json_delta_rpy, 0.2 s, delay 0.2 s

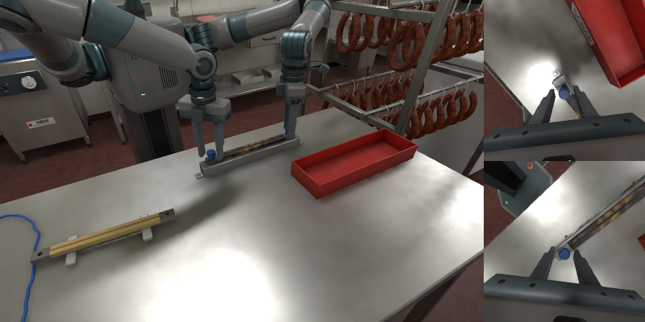R 519 -24 68, 0 0 -100, 84 54 0, 48. L 567 243 67, 0 0 -100, 82 -57 0, 48. Base. Camera 1088 -313 506, -66 46 -60, 60 80 -4

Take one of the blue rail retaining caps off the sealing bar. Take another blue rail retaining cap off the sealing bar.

{"right": {"position": {"x": -0.2, "y": 0.5, "z": 0.4}, "grip": 0.06}, "left": {"position": {"x": 0.3, "y": -0.3, "z": -0.3}, "grip": 0.06}}
